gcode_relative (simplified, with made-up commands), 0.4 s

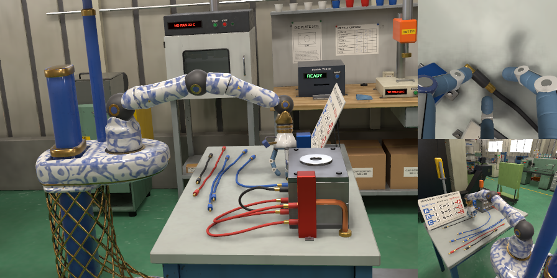R 682 -147 864, 0 -19 -98, -4 98 -19, 47, tips 0 -32 146, 27 16 147, -27 16 146. Base. Camera 491 -2096 1525, -4 97 -26, 100 3 -6

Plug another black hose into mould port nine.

G91 G1 X-0.5 Y0.2 Z-9.2 A0.0 B0.0 C0.0 S47.3
